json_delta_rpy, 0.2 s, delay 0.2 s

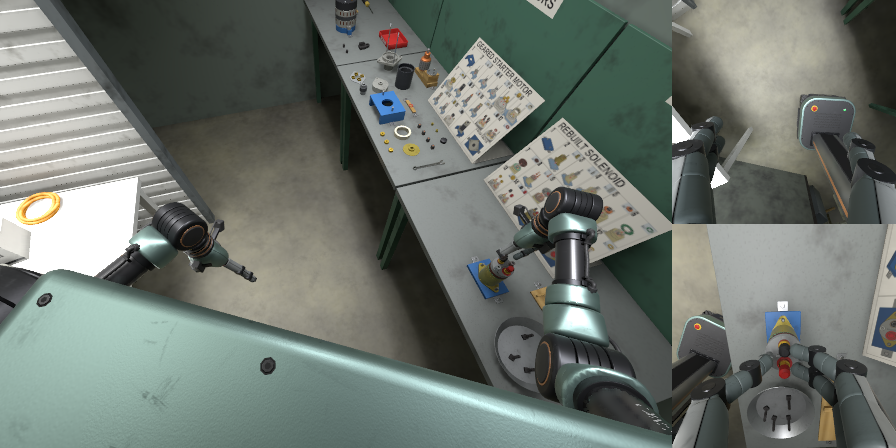R 537 -369 961, 1 -2 -100, 52 -85 2, 19, tips 0 -21 145, 12 15 146, -12 15 146. L 293 359 980, 0 0 -100, 0 -100 0, 126, tips 0 75 145, 12 -74 147, -12 -74 147. Base. Camera 118 17 1660, 49 12 -86, 25 -97 0

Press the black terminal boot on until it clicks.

{"right": {"rotation": {"roll": 0.0, "pitch": 0.1, "yaw": 0.5}, "grip": 0.16, "thumb": {"thumb_x": 0.0, "thumb_y": -10.1, "thumb_z": 4.3}, "index": {"index_x": 0.0, "index_y": 10.6, "index_z": 3.6}, "middle": {"middle_x": 0.0, "middle_y": 9.5, "middle_z": 3.6}}}
